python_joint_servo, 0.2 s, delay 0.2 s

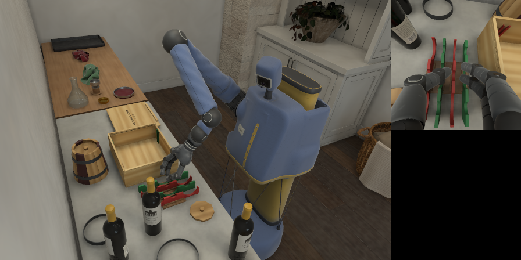R joints 136 7 -112 125 -70 -1 -65, 656 70 115, 57 -7 -82, -2 -100 7, 19, tips 0 -22 176, 15 20 178, -15 20 178. Torso joints 454. Base. Camera 1026 990 1101, -39 -71 -59, -89 45 5
arm.servo_j([2.376, 0.117, -1.963, 2.190, -1.224, -0.014, -1.138])
arm.gripper.move(0.019)
arm.move_thumb(0.000, -0.022, 0.176)
arm.move_index(0.015, 0.020, 0.178)
arm.move_middle(-0.015, 0.020, 0.178)
torso.move(0.454)
base.move(0.000, 0.000, 0.000)

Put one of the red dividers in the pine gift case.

arm.servo_j([2.332, 0.106, -1.992, 2.181, -1.217, -0.067, -1.137])
base.move(0.000, 0.000, -0.001)
